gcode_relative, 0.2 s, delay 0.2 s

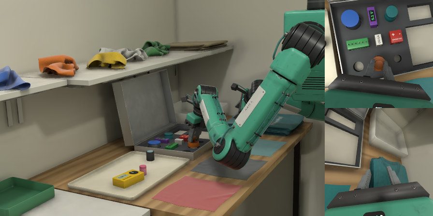R 409 -344 106, 59 -55 -59, 1 -73 69, 49. L 526 -45 54, 33 -17 -93, -47 -88 0, 24. Base. Camera -29 1687 585, 36 -91 -21, -93 -36 -4

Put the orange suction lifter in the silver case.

T2 G91 G1 X0.5 Y0.1 Z-3.2 A0.0 B0.0 C0.0 S18.5
